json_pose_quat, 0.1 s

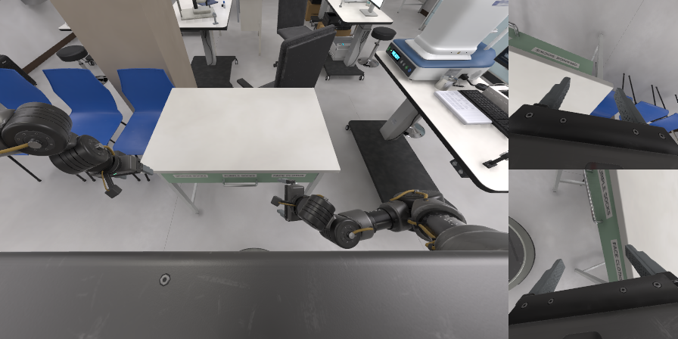R 379 -102 829, 56 30 -77, 81 0 59, 110. L 425 411 921, 32 5 -95, -17 98 0, 80. Base. Camera 119 0 1432, 53 0 -85, 0 -100 0
{"right": {"position": [0.379, -0.102, 0.829], "rotation": [0.113, 0.630, 0.698, 0.320], "gripper": 0.110}, "left": {"position": [0.425, 0.411, 0.921], "rotation": [0.163, -0.087, 0.983, 0.012], "gripper": 0.080}, "base": [0.000, 0.000, 0.000]}

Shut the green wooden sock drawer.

{"right": {"position": [0.382, -0.102, 0.828], "rotation": [0.116, 0.631, 0.697, 0.320]}}
